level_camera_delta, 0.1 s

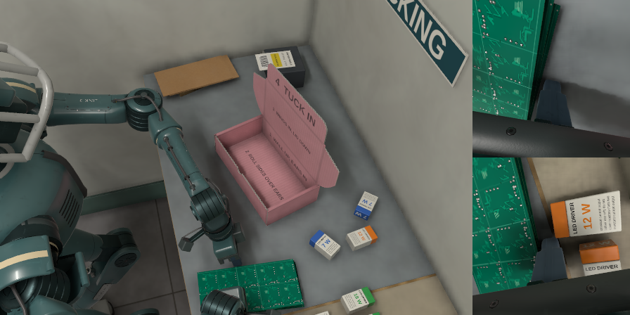R 13 1055 346, 23 95 22, 14 19 -97, 0. L -9 1055 491, 28 94 -16, -14 21 97, 0. Base. Camera 1821, -1 80 61, 100 1 0

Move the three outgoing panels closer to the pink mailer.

R499503508500500501501 L502504492500500501501 B500500500
